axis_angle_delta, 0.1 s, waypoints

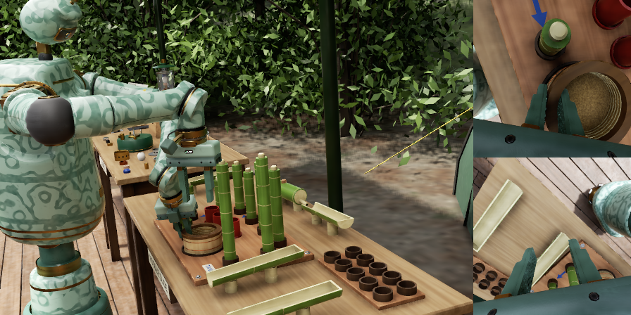R 426 -379 288, 1 1 -100, -93 36 0, 45. L 371 3 64, 17 31 -93, 96 -26 8, 15. Base. Camera 446 -1608 660, 6 97 -23, 99 -8 -8

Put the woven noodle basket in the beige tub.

right position: 0.0 -0.1 0.0
left position: -0.1 0.0 -0.2; rotation: 0.79 0.53 -0.30 0.2; gripper: 3.2
